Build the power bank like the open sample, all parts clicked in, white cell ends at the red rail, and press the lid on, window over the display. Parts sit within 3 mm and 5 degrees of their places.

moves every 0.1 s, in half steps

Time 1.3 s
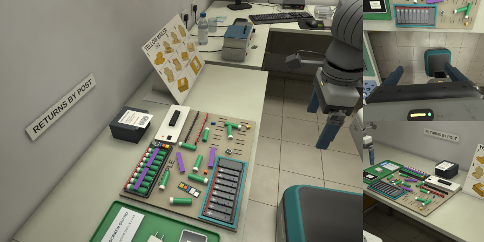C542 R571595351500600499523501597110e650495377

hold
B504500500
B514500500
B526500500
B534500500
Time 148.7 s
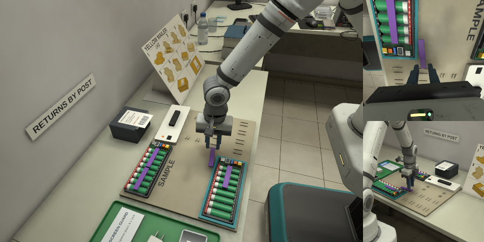C542 R519654392499600500402500520024e578522389

R501526502
R500516500
hold
R500502500500500500484
R500500500
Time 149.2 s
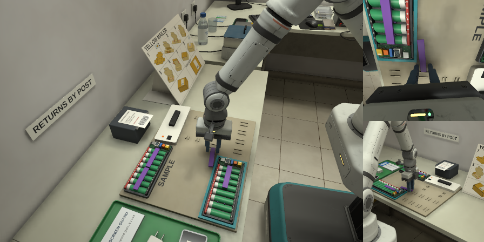C542 R519658392500600500402500520024e576525390

hold
hold
hold
hold
R500498500
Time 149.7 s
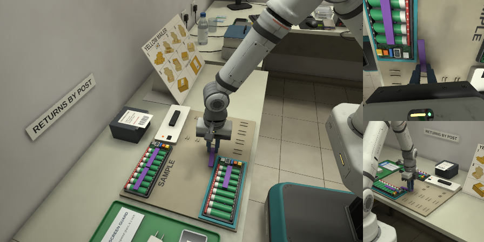C542 R519658392500600500402500520015e576525390

R500490500
R499482498
R501470491
R503462476501502502500
R505460444501506504500
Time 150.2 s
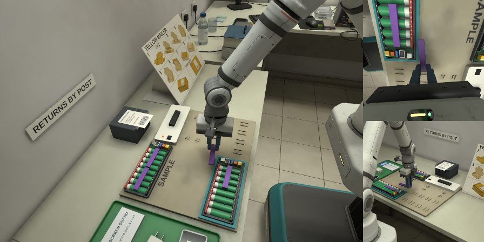C542 R519652390499600500402499521015e579521388

R507468412502508506500
R506482389502510506500
R508492380501510508500
R508498380501510508500
R508500388500510506500
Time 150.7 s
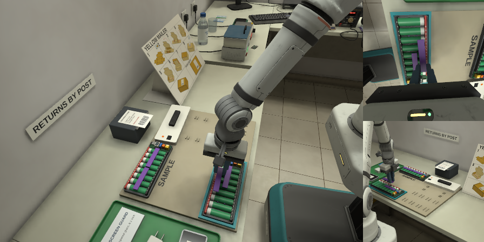C542 R521648359492600502405492530015e584518373

R505502412499508504500
R503502438501506504500
R502506466
R501514485
R501520497498500501500
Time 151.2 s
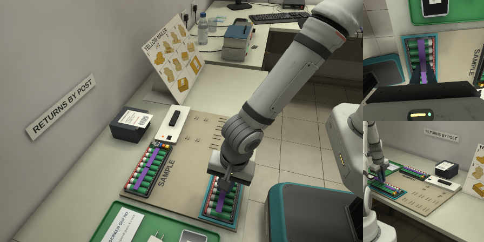C542 R522650348490599503406490533015e584520365

R500518500
R500512500
R500508500
hold
hold
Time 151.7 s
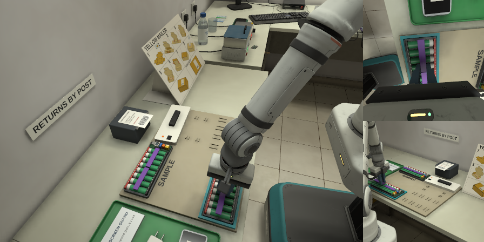C542 R522653348490599503406490533015e583521365

hold
R500504500
R500508500
R504508499
R506506498
R504506499498500494500
